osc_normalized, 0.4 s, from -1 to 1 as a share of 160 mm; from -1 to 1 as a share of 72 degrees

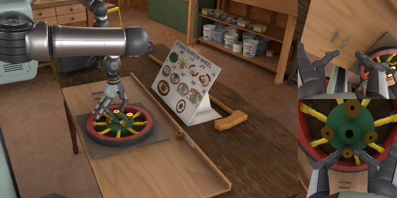R 425 1 838, 2 -1 -100, -99 -15 -2, 26, tips 0 -22 145, 23 102 129, 0 22 146, -23 102 129. L 453 258 925, 0 -1 -100, 50 -86 1, 40, tips 0 29 145, 23 -103 129, 0 -28 146, -23 -103 129. Base. Camera 84 -1168 1587, 34 80 -49, 92 -40 0

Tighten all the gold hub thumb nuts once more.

[0.002, -0.003, 0.002, -0.001, 0.001, -0.007, 0.90, 0.000, 0.091, -0.041, 0.000, -0.031, 0.024, 0.000, -0.132, -0.059, 0.000, -0.019, 0.012, 0.000, 0.000, 0.000, 0.000, 0.000, 0.000, 0.36, 0.000, 0.000, 0.000, 0.000, 0.000, 0.000, 0.000, 0.000, 0.000, 0.000, 0.000, 0.000, 0.000, 0.000, 0.000]
